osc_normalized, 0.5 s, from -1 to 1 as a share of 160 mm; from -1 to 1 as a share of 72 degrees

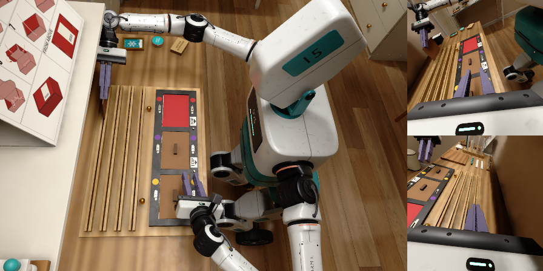R 639 -136 141, 6 85 -53, 99 1 12, 2. L 340 144 102, 14 -85 -51, -97 -1 -25, 26. Base. Camera 400 493 1018, -10 -48 -87, -99 3 10

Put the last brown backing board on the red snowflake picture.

[-0.477, 0.012, 0.026, -0.007, -0.171, -0.005, 1.00, 0.000, 0.000, 0.000, 0.000, 0.000, 0.000, 0.60, 0.000, 0.000, 0.000]
